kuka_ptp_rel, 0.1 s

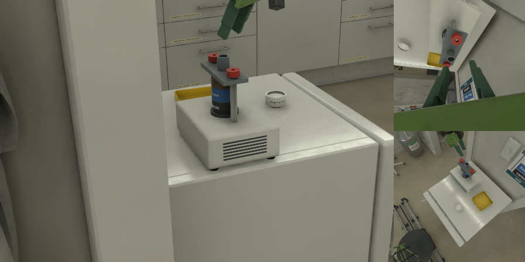R joints -3 40 80 -30 55 88, 1003 -52 282, 16 -40 -90, 93 37 0, 42. Torso joints 664. Base. Camera 1712 963 627, -47 -78 -42, -84 54 -4

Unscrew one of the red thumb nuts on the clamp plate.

PTP_REL {A1 0.52, A2 0.41, A3 -0.80, A4 3.45, A5 0.83, A6 4.17}
